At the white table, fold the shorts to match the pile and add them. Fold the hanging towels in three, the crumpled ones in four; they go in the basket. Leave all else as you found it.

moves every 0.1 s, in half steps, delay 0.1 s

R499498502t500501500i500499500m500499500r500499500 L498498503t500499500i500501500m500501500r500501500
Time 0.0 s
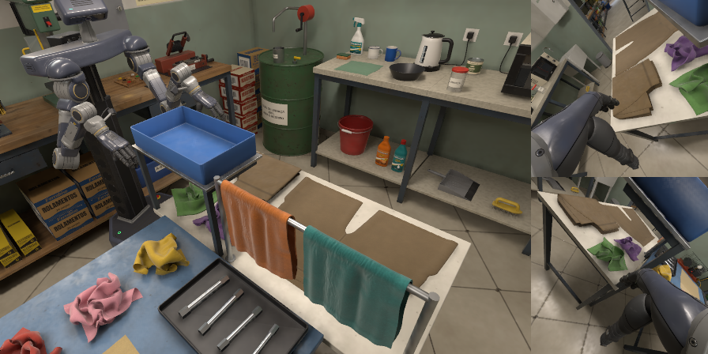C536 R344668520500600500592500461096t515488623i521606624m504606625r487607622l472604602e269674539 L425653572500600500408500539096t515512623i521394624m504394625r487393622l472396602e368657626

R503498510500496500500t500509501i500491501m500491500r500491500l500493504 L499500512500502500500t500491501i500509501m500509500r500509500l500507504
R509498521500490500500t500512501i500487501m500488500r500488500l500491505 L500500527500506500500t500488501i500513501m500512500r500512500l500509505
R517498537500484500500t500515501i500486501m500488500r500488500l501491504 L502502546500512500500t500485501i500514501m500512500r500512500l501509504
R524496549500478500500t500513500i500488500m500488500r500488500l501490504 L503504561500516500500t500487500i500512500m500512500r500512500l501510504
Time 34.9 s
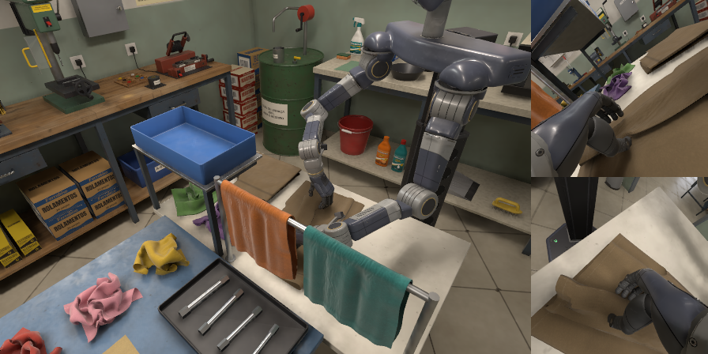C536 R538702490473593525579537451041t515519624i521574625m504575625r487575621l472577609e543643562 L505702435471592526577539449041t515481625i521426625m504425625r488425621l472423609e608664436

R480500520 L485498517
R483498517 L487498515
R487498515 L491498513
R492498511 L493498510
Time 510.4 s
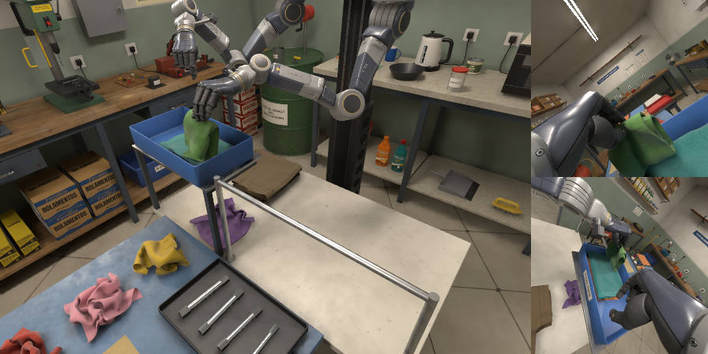C536 R429584524501599486507486401012t515528625i515566625m506543574r490540566l479539560e461595588 L443591454450575456555567550001t516464624i521447626m503450627r487453621l472451610e557602484

hold
hold
hold
hold
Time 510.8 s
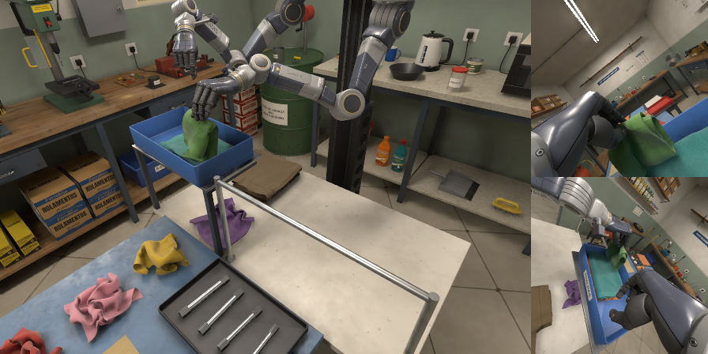C536 R429584524501599486507486401012t515528625i515566625m506543574r490540566l479539560e461595588 L443591454450574455555567550001t516464624i521447626m503450627r487453621l472451610e557602484

hold
L499498494500498500500
L494498488500496500500
L492500487500494500500
L494502488500492500500
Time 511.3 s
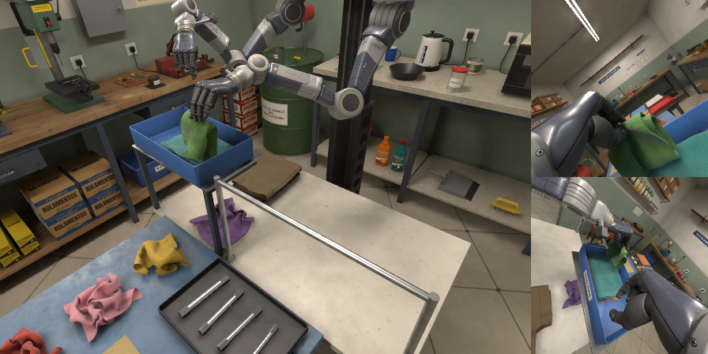C536 R429584524501599486507486401012t515528625i515566625m506543574r490540566l479539560e461595588 L442591452451574455554567551001t516464624i521447626m503450627r487453621l472451610e556601484

L499508494499492502500
L506516502499492502500
L511520508500492500500
L512520511
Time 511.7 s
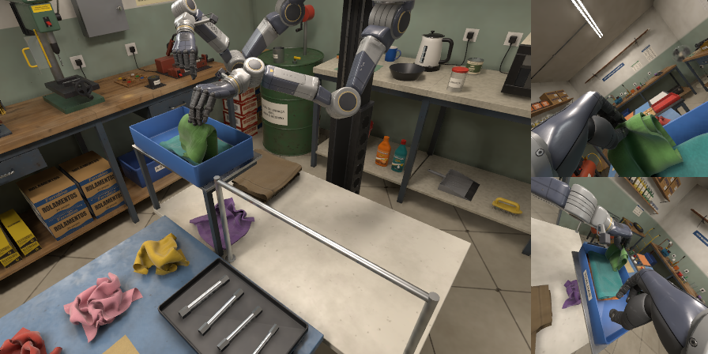C536 R429584524501599486507486401012t515528625i515566625m506543574r490540566l479539560e461595588 L442594451454574452551567554001t516464624i521447626m503450627r487453621l472451610e554600485

L513520512500498500500
L513520512501498498500e507506500
L513518512
L515516511503498500500
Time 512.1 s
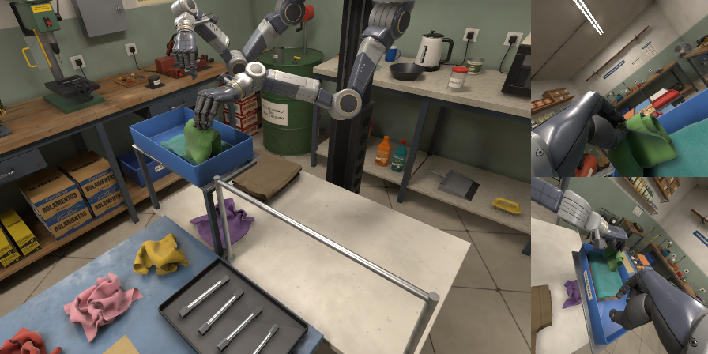C536 R429584524501599486507486401012t515528625i515566625m506543574r490540566l479539560e461595588 L444599454456575451551566555001t516464624i521447626m503450627r487453621l472451610e555603487

L515518513504498498500
L515518513505498496500
L513514512505498496500
L513512512505498496500
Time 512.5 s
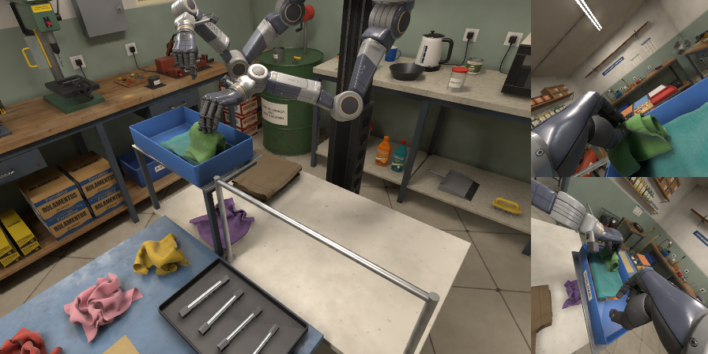C536 R429584524501599486507486401012t515528625i515566625m506543574r490540566l479539560e461595588 L446603456458577453551563558001t516464624i521447626m503450627r487453621l472451610e557605488

L510510510504498495500
L508508506502498497500
L506504502501500498500
hold
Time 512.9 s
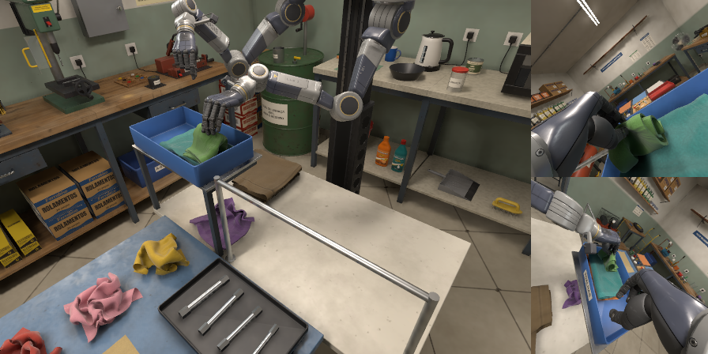C536 R429584524501599486507486401012t515528625i515566625m506543574r490540566l479539560e461595588 L448605458460580454552560560001t516464624i521447626m503450627r487453621l472451610e557605489

hold
hold
L506500502503500500500
L509504504
L510508507504498498500
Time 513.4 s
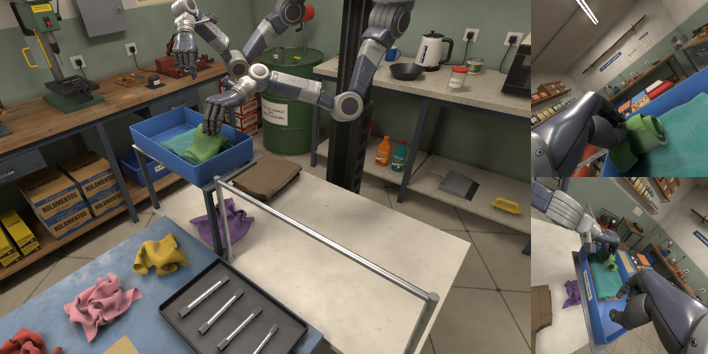C536 R429584524501599486507486401012t515528625i515566625m506543574r490540566l479539560e461595588 L448606458461580455553559561001t516464624i521447626m503450627r487453621l472451610e558606489

L510510510505498496500
L512510511506498495500
L515512511506498495500
L515514511507498493500
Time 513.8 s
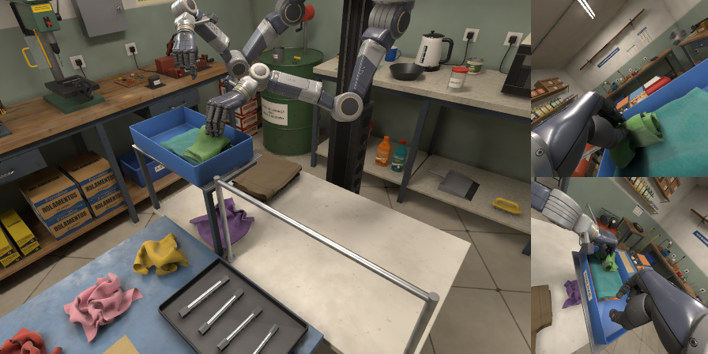C536 R429584524501599486507486401012t515528625i515566625m506543574r490540566l479539560e461595588 L450608461464583458554555564001t516464624i521447626m503450627r487453621l472451610e558606490

L512514511507498493500
L512514511507498493500
L512514511510498493500
L512512511510498493500
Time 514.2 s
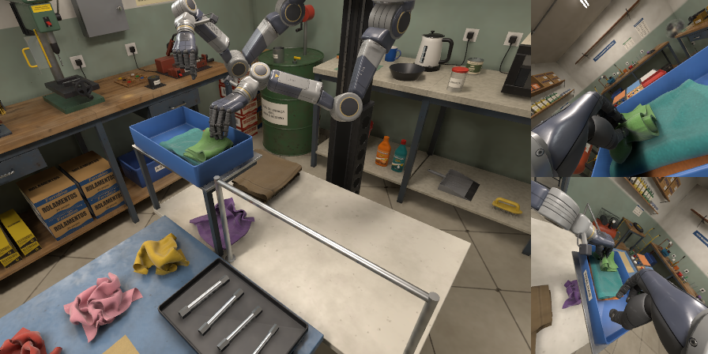C536 R429584524501599486507486401012t515528625i515566625m506543574r490540566l479539560e461595588 L452612463469587463556549567001t516465624i521447626m503450627r487453621l472451610e558607491

L511510508509500494500
L511508505506500495500
L508506503506498495500
hold
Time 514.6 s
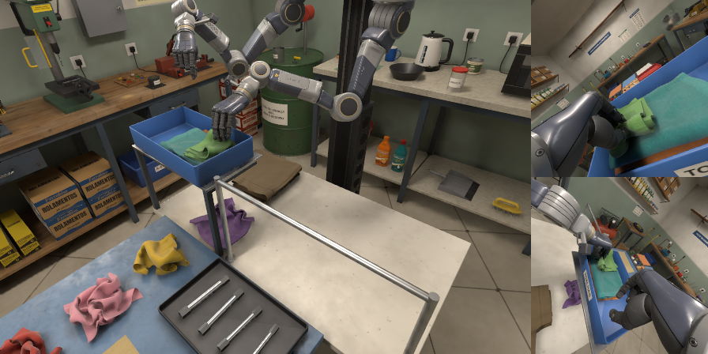C536 R429584524501599486507486401012t515528625i515566625m506543574r490540566l479539560e461595588 L454614465473591468557542570001t516465624i521448626m503450627r487453621l472451610e558607491

L504500501
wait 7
L504500501
L505500504501500498500
L508500506504500498500
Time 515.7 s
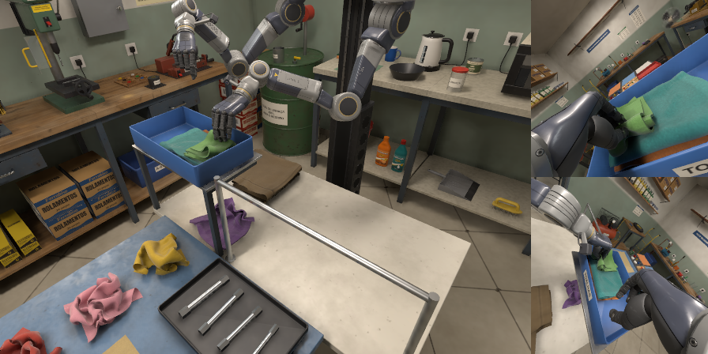C536 R429584524501599486507486401012t515528625i515566625m506543574r490540566l479539560e461595588 L454615465474591469557541571001t516465624i521448626m503450627r487453621l472451610e557607492

L510500507504500498500
hold
L508500503501500498500
hold
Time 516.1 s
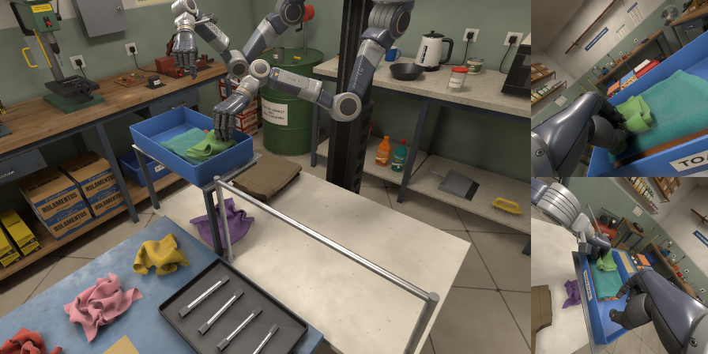C536 R429584524501599486507486401012t515528625i515566625m506543574r490540566l479539560e461595588 L455615466476592470558538572001t516465624i521448626m503450627r487453621l472451610e557607492

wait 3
Lt504461480
Lt503466483i497522489m502511493r500497501l500498500
L503496502503500500500t501485494i499505497m501496498r500488501l498489501
Lt499507500i499487500m501486500r498477502l499482501
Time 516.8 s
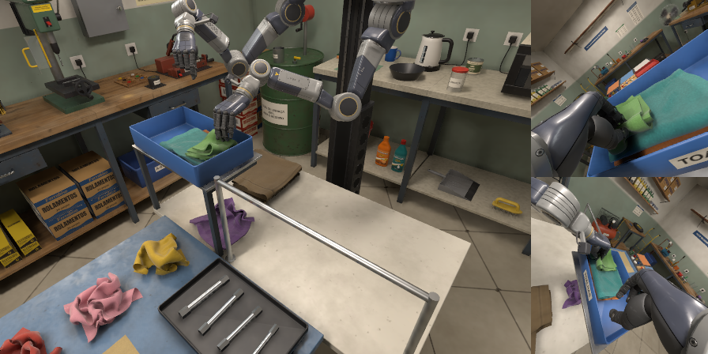C536 R429584524501599486507486401012t515528625i515566625m506543574r490540566l479539560e461595588 L456615467476593471558538572002t516465624i522447626m502449627r487451622l472450610e557607492

L504496501t499514501i499483500m501482499r500484500l500481500
Lt499516501i499482499m502485499r501492499l501489499
L504496501501500498500t499510500i500490499r501495499l501493499
L506496502t500503500i500498499m501497500l501496499
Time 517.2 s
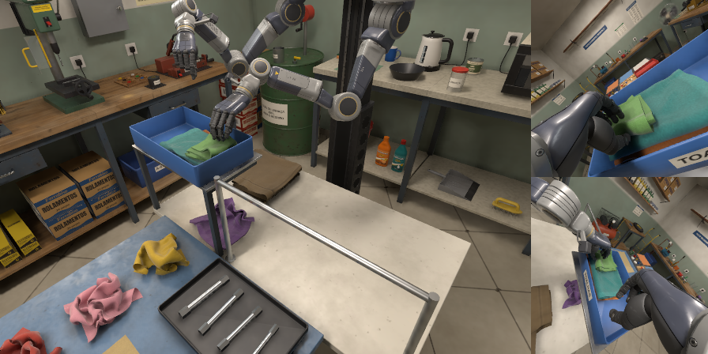C536 R429584524501599486507486401012t515528625i515566625m506543574r490540566l479539560e461595588 L456615467477593472559536572033t515477624i521428626m504430625r487433622l472430610e557607492

L506494502
L506486502t500499500
L506474502503500500500
L509462504503504500500
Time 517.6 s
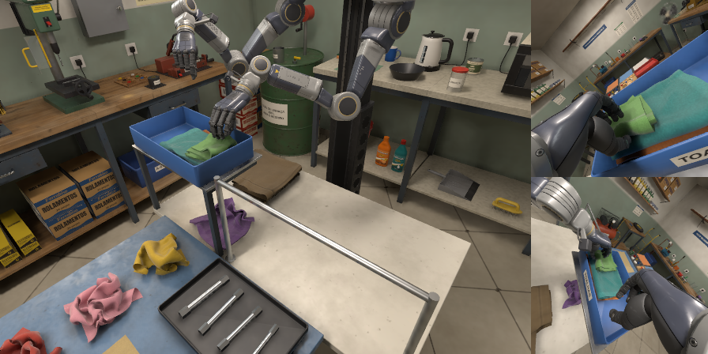C536 R429584524501599486507486401012t515528625i515566625m506543574r490540566l479539560e461595588 L456613467478593472559536573035t515478624i521428625m505428625r487429622l472427609e556606492

L515454506501506498500
L525448510501510498500
L535444513500512500500e507494483
L542450513500514500500
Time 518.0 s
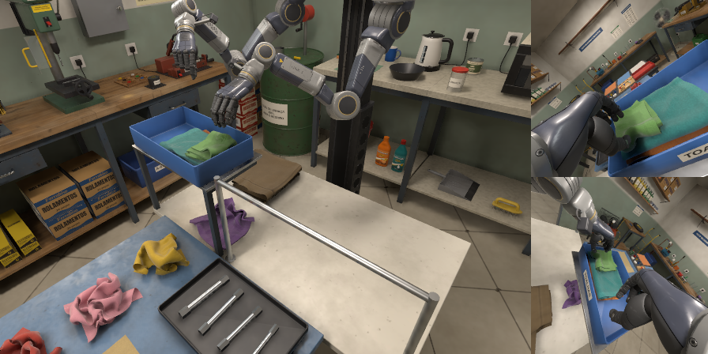C536 R429584524501599486507486401012t515528625i515566625m506543574r490540566l479539560e461595588 L460603469477594475563534569035t515478624i521428625m505428625r487429622l472426609e555605490

L548460512500516500500
L551472512500518500500
L552480510501516498500
L553484509501514498500
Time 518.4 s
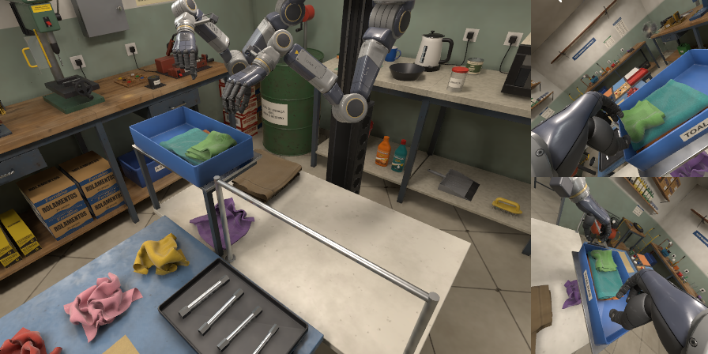C536 R429584524501599486507486401012t515528625i515566625m506543574r490540566l479539560e461595588 L470595472474594478571534561035t515478624i521428625m505428625r487429622l472426609e560606488

L556488508502516497500
L560490506504516495500
L564492504504514495500
L563494501504514495500
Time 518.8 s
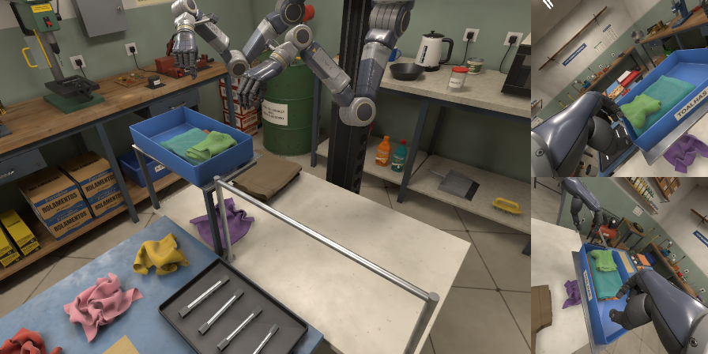C536 R429584524501599486507486401012t515528625i515566625m506543574r490540566l479539560e461595588 L482592474474595482579532553035t515478624i521428625m504428625r487429622l472426609e567610488

L560496502504514495500
L552496500502510497500
L537498500502508497500
L520500500
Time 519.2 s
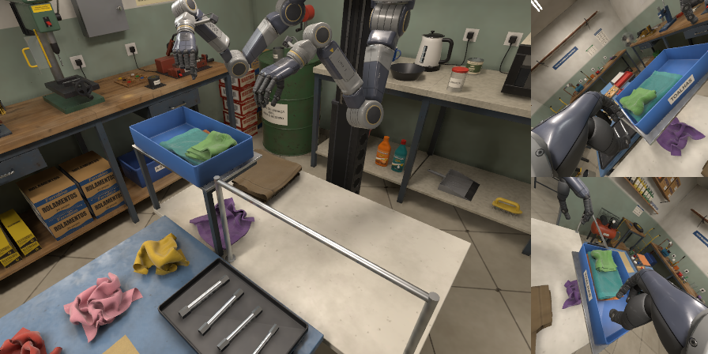C536 R429584524501599486507486401012t515528625i515566625m506543574r490540566l479539560e461595588 L493592474475596486584529546035t515478624i521428625m504428625r487429622l472426609e574613489

hold
hold
L502498501
hold
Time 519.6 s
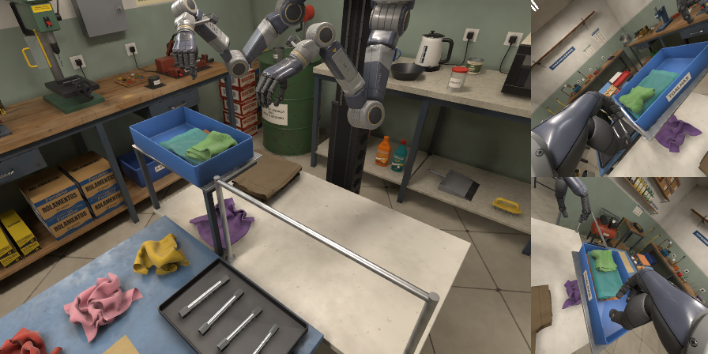C536 R429584524501599486507486401012t515528625i515566625m506543574r490540566l479539560e461595588 L495592474476596487585527545035t515478624i521428625m504428625r487429622l472426609e575613489

hold
Rt500499500i500502501m500500501
Rt500491501i500511502m499501511r500499505l500500501
Rt500477502i500524502m498510532r499502527l501498514
Rt500467499i503532499m497538546r496528550l499510538
Rt500470497i502524497m498559536r496557548l493541546
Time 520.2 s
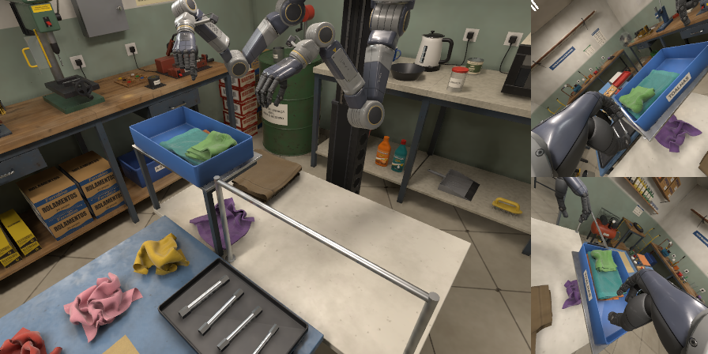C536 R429584524501599486507486401029t515518626i515579628m506544589r490538575l479538564e461595588 L495592474476596487585527545035t515478624i521428625m504428625r487429622l472426609e575613489

Ri505515496m500551516r498556526l491562527
Rm501524501r501538505l494552503
Rm500509499r501518498l500522495
Rl501508496
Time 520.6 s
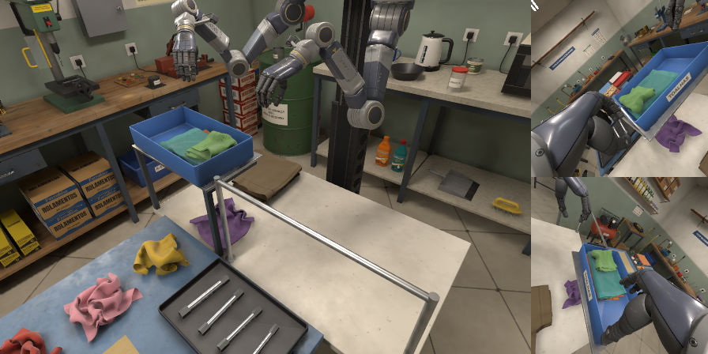C536 R429584524501599486507486401096t515488623i520601626m504603625r487598623l471595607e461595588 L495592474476596487585527545035t515478624i521428625m504428625r487429622l472426609e575613489

Rr500504499l500504498
hold
Rl500502499
R506500502t500507502i501500500m500495501r500497500l500499501 L504500501
R517506507500504500500t500516502i500491500m500487501r500488500l500492504e505510514 L513506507
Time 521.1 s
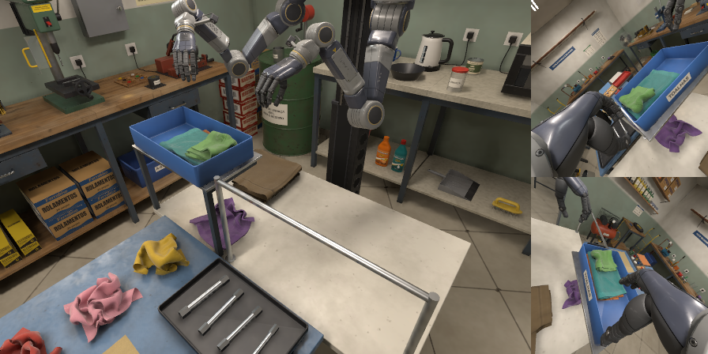C536 R429584524501599486507486401096t515488623i521601626m504606625r487607622l472604603e461595588 L495592474476596487585527545035t515478624i521428625m504428625r487429622l472426609e575613489

R534514515500508500500t500515501r500488500e515524531 L523512512500502500500
R551524522499514502500t500510500i500492499m500489500r500489500l501490504e534542532 L533522519501504498500
R564534527497518500500t500508499i500492499m500489499r500488500l500487502 L541530525502506497500
R570544526497518500500t500510500i500490500m500489500r500488500l500487501 L545538523501508496500
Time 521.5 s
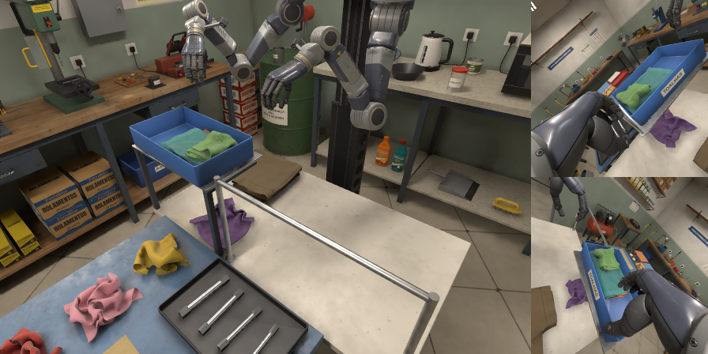C536 R437589527499599485499485401071t515505625i521590626m504591626r488592622l473590609e465600593 L499596477476596488586527544035t515478624i521428625m504428625r487429622l472426609e578616493

R568550525497518500500t500511500i500489500m500488500r500488500l500490500 L542544521500508497500
R558554515498516499500t500511500i500488500m500488500r500488500l500492500 L533550516501506498500
R545558506498514499500t500509500i500490500m500493500r500493500l500496500 L522552511501506498500
R532564496497512500500t500502500i500494500m500495500r500495500l500497500 L511554505501506498500
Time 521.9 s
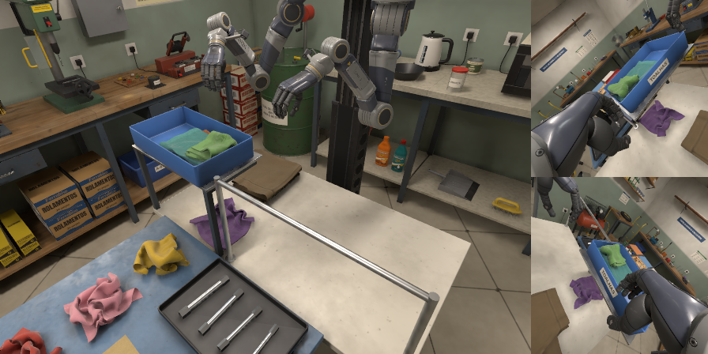C536 R450600531497599483486483402043t515518625i521576626m504576625r488576622l473576610e483614597 L507606481477597490589525539035t515478624i521428625m504428625r487429622l472426609e589622506

R523566489497512500500t500503500i500497500m500497500r500497500 L503558502500506500500
R521570485497510500500t501506499i500496499m500497499 L502562501500506500500
R519572487496510502500t500502500i500499500m500498500 L503564500500506500500
R518578488496510502500 L500568497500504500500
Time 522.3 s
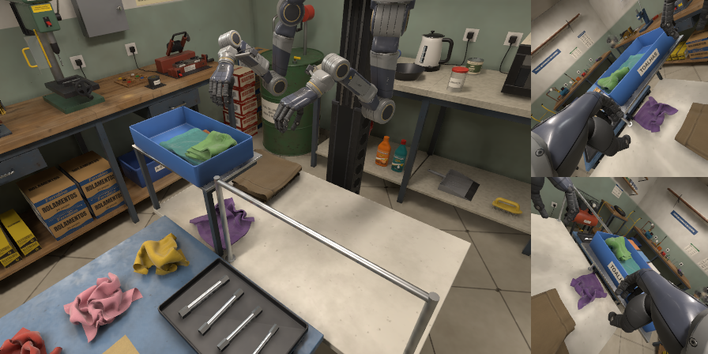C536 R455615529496598481478481404033t515523624i521570625m504572625r488572622l473574610e502621598 L508619481478597492591524535035t515478624i521428625m504428625r487429622l472426609e596623521

R517580490494508501500t500499500 L498570496500504500500
R514580491494506501500 L496568495500506500500
R510576493496504502500 L496566492
R509564494 L495554494499502502500
